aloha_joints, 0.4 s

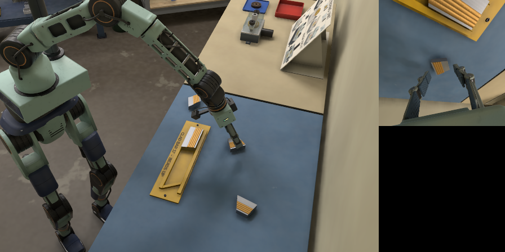R joints -31 56 -5 76 31 32 124, 614 378 920, 20 34 -92, -87 49 -1, 70. Torso joints 436. Camera 1077 -382 1852, -47 53 -71, 74 67 1
[-0.546, 0.975, -0.090, 1.329, 0.547, 0.551, 2.166, 0.51, 0.436]

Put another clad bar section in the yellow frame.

[-0.545, 1.035, -0.084, 1.285, 0.555, 0.536, 2.163, 0.51, 0.436]
